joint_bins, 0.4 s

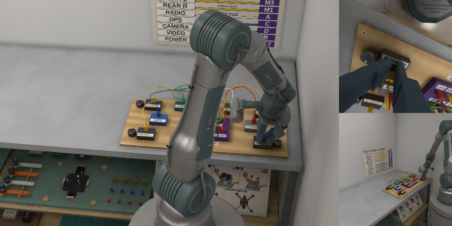R joints 61 11 133 25 32 -67, 270 -320 822, 25 1 -97, 24 97 7, 10. Torso joints 27. Base. Camera -833 223 1964, 74 -16 -65, -24 -97 -3

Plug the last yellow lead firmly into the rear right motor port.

125 130 124 114 133 144 0 128 128 128 128
